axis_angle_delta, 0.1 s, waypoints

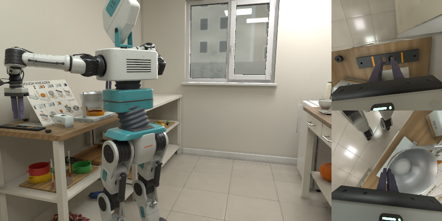R 397 -84 1030, 4 7 -100, 56 82 8, 4. L 439 476 932, 0 0 -100, 88 47 0, 28. Base. Camera -1151 855 1189, 71 -69 -16, -70 -72 0

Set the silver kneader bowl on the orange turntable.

right position: 0.0 0.0 0.3; rotation: 0.83 -0.55 -0.13 0.5; gripper: 0.0
left position: 0.0 0.0 0.1
base: 0.0 0.0 0.0
